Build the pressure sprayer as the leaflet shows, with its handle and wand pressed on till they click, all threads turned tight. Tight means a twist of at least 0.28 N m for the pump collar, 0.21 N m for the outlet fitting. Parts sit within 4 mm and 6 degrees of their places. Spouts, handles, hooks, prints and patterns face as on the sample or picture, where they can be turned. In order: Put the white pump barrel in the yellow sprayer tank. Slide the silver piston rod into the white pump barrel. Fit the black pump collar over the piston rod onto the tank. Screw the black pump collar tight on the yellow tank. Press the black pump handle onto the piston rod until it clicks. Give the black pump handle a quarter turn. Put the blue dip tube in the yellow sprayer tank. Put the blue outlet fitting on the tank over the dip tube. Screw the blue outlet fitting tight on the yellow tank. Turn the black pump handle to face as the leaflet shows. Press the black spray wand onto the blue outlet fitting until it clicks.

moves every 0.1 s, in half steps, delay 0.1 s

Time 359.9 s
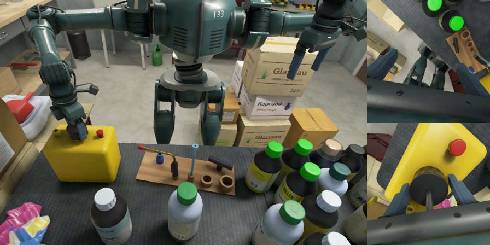C542 R419633383500600500579500439069e386567450 L595578399500600500415500447110e648551446

R500500500500388500500
R500500500500388500500
R500500500499390498500
R500500500499390498500
R500498500500390500500
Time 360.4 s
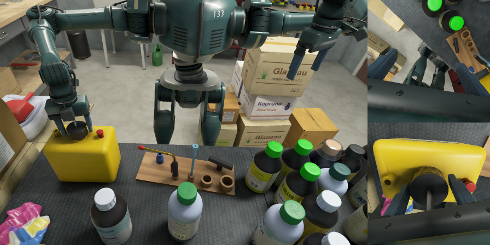C542 R419633384500600500592500539069e386567450 L595579399500600500415500447110e648551446

R500498500500390500500
R500500500500388500500e499494498 Le500502500
R500500500500390500500
R502498499499392498500
R501500502501388497500
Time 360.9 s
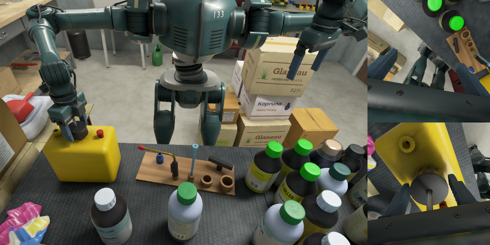C542 R419633383500600500514500599069e386567450 L595579399500600500415500447110e648551446

R500500500500388500500
R499500498500390500500
R500500500500390500500
R500498500499390498500
R500498500500388500500e500494500 Le500502500
